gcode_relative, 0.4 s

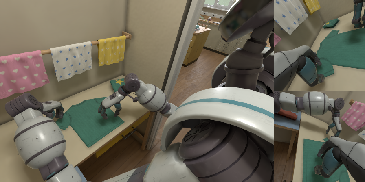R 542 51 890, 0 0 -100, 55 83 0, 36, tips 21 30 153, 30 86 154, 6 86 154. L 740 281 867, 1 0 -100, -60 80 0, 35, tips 21 -30 153, 30 -86 154, 6 -86 154. Base. Camera 116 413 1526, 46 -64 -61, -75 -65 12

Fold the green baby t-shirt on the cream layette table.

T1 G91 G1 X-11.4 Y69.9 Z-16.6 A-0.4 B0.2 C12.9 S36.4
T2 G91 G1 X-1.6 Y-8.4 Z-7.0 A0.4 B0.3 C-12.0 S35.6
